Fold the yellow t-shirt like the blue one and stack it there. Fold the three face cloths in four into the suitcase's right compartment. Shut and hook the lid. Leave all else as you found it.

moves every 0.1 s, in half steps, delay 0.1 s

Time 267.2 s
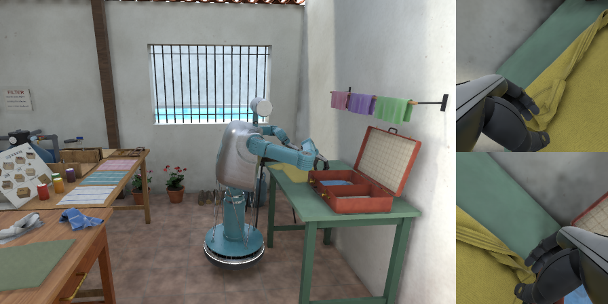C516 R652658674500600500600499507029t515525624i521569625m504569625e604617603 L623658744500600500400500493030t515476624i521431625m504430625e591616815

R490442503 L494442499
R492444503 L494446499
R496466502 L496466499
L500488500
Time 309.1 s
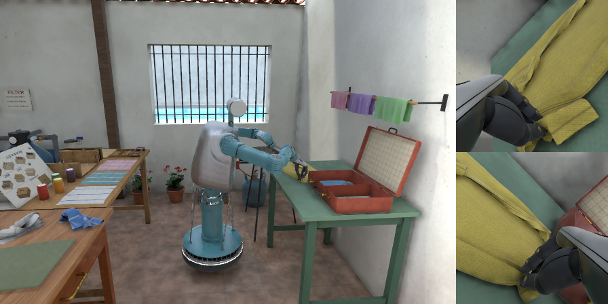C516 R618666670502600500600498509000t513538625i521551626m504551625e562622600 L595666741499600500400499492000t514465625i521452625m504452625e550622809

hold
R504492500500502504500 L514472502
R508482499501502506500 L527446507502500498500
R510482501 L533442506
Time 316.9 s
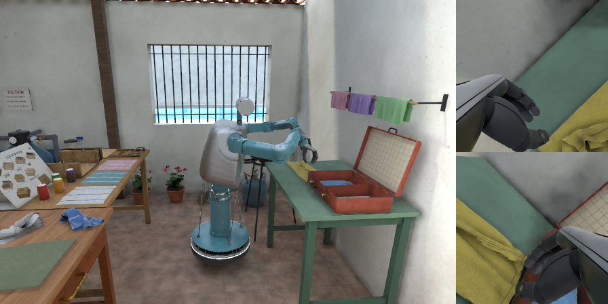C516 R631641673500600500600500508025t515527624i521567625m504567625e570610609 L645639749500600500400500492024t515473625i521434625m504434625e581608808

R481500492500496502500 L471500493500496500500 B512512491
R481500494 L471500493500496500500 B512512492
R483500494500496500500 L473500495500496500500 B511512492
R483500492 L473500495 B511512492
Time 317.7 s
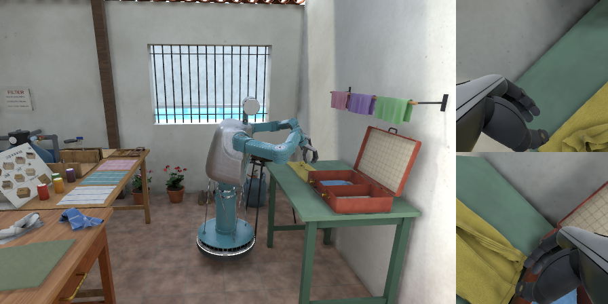C516 R632641672500600500600500508025t515527624i521567625m504567625e570610609 L645639749500600500400500492024t515473625i521434625m504434625e596608815

R483500494500498500500 L475500495500498500500 B509510493
R487500494500498502500 L477500497500498500500 B509509493
R487500496500496502500 L481500494 B509509494
R487500496 L481500494500498500500 B508508494
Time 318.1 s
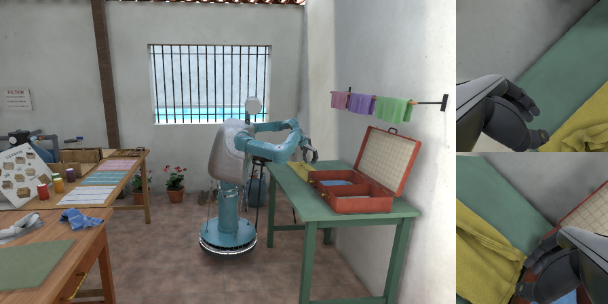C516 R632641672500600500600500508025t515527624i521567625m504567625e570610609 L645639749500600500400500492024t515473625i521434625m504434625e602608817

R489500495 L481500496500498500500 B507507495
R489500495500498500500 L483500496500496500500 B506507495
R490500497 L486500498 B505506496
R492500497500498500500 L488500499 B505505496
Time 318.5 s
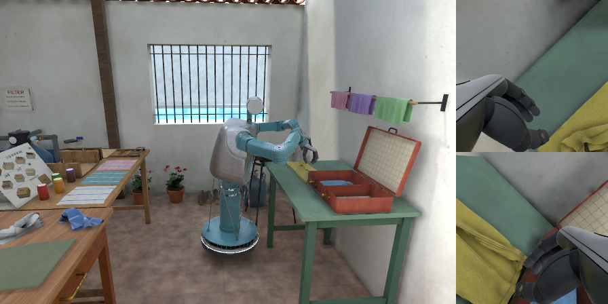C516 R632641672500600500600500508025t515527624i521567625m504567625e569610610 L645639749500600500400500492024t515473625i521434625m504434625e607608817

R494500497 L490500497 B504505497
R496500497 L494500497 B503504497
R496500500 L494500501500498502500 B503503498
R496500499
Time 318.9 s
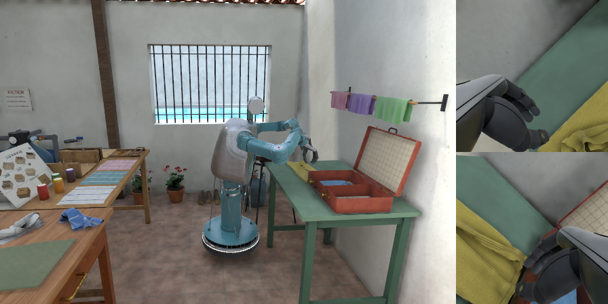C516 R632641672500600500600500508025t515527624i521567625m504567625e569610610 L645639749500600500400500493024t515473625i521434625m504434625e610608818

L498500498
hold
hold
hold
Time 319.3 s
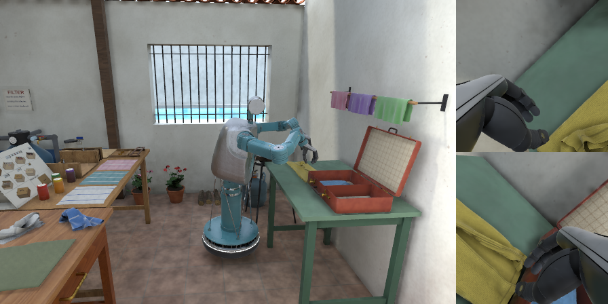C516 R632641672500600500600500508025t515527624i521567625m504567625e569610610 L645639749499600500400499492024t515473625i521434625m504434625e611608818

R500506500t500497500i500503500m500503500 L505504475500514500500t500503499i500497500m500497500
R498510498t500494500i500506500m500506500 L510508452500530500500t500506499i500494500m500494500
R500512496t500495500 L515512440500538500500t500505500
R500512498500498500500 L515512442500538500500
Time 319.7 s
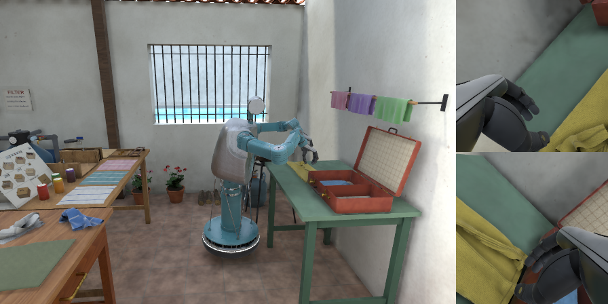C516 R631643672500600500600500508033t515523624i521571625m504571625e569611610 L646640742499600500400499506032t515477624i521430625m504430625e612609815

R500512500 L513510442500536500500
R498512498 L513510442498536500500
R498512498 L515510442498536498500
R500512498 L515510442498536498500
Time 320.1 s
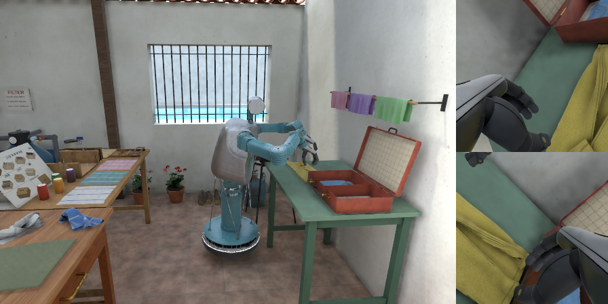C516 R631645672500600500600500508036t515522624i521573625m504572626e568612609 L649643730499600500405499532036t515479624i521428625m504428625e614611809

R500512498 L513510440500538500500e508502467
R498512498500498500500 L513510442500538500500e506500469
R498512498 L515510442498536498500
R500510498 L513510442498536498500
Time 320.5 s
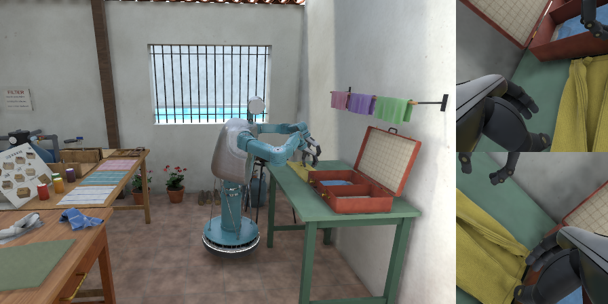C516 R631648671500600500600500509036t515522624i521573625m504572626e567613609 L652645717499600501418499557036t515479624i521428625m504428625e616611802

R500512498 L513510442498536500500
R500512498 L513510442500536500500
R498512498 L515510442500536498500
R498512498500498500500 L515510440498536498500
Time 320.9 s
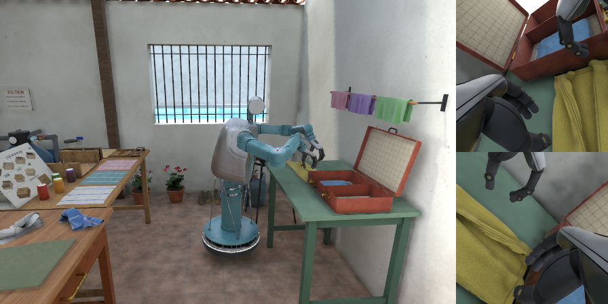C516 R631650671500600500600500509036t515522624i521573625m504572626e566614608 L654647705499600501436499577036t515479624i521428625m504428625e616613792

R500512498 L513510442498536500500
R500512498 L513510442500538500500
R500510498 L515510442500538498500
R498512498 L513514442500534498500e486486421
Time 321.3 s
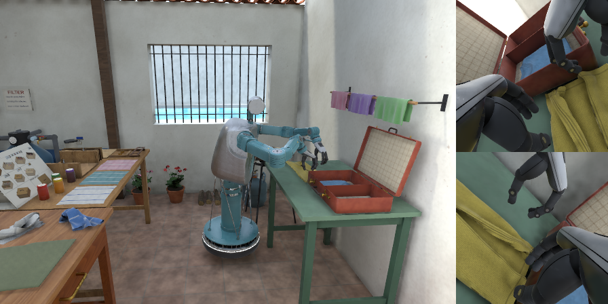C516 R631653670500600500599500510036t515522624i521573625m504572626e565616608 L657649692499600500459499591036t515479624i521428625m504428625e616614779

R498522498 L508530451500522498500e486486435
R500534498 L507544459e486494449
R500538498 L504554463e484502452
R500536496 L504552465e480508450
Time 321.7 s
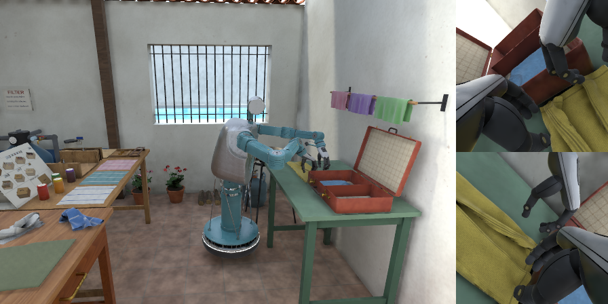C516 R630658670500600500599500510036t515522624i521573625m504572626e565618607 L658656682500600500471500596036t515479624i521428625m504428625e612612764

R498520498 L501532478
R500508500
L502502502
hold
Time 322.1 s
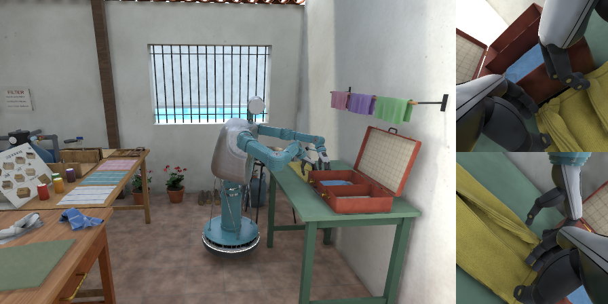C516 R630662670500600500599500510036t515522624i521573625m504572626e564620607 L659662678500600500471500596036t515479624i521428625m504428625e609613757

hold
hold
L502498500
R498498500
hold
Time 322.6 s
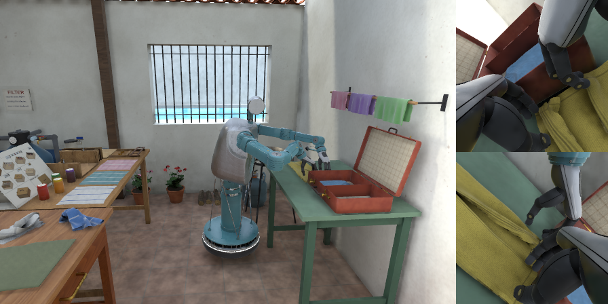C516 R630662670500600500599500510036t515522624i521573625m504572626e564620607 L659662678500600500471500596036t515479624i521428625m504428625e609613757

hold
hold
R502510500 L498508498
R502520500 L498518498
R502526500502498500500 L500524498
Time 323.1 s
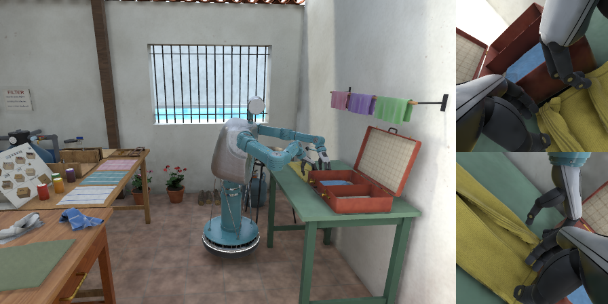C516 R630662670500600500599500510036t515522624i521573625m504572626e563620607 L659662678500600500471500596036t515479624i521428625m504428625e609613757

R504526500 L500524498
R502526498 L498524496
R502522500 L498522498
R502514500 L500514500
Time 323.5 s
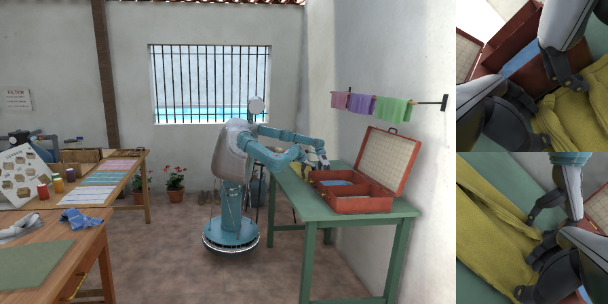C516 R631668670500600501599500511036t515522624i521573625m504572626e563622607 L658667678500600500471500596036t515479624i521428625m504428625e608616756

hold
R500502500
hold
hold
Li500499501
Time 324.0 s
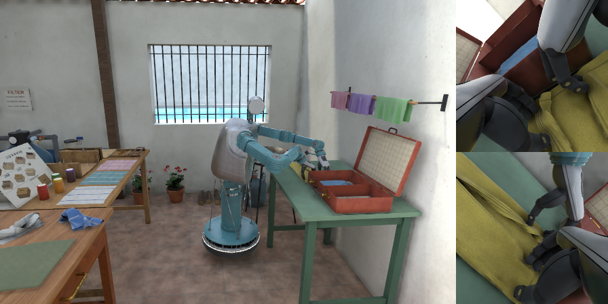C516 R631670670500600501599500511036t515522624i521573625m504572625e563623607 L658669677500600500471500596036t515479624i521428626m504428625e608617756

hold
R500502500 L500502500m500499501
R500504500 L500504500
R500506500 L500506500
R500506500
R500506500 L500504500
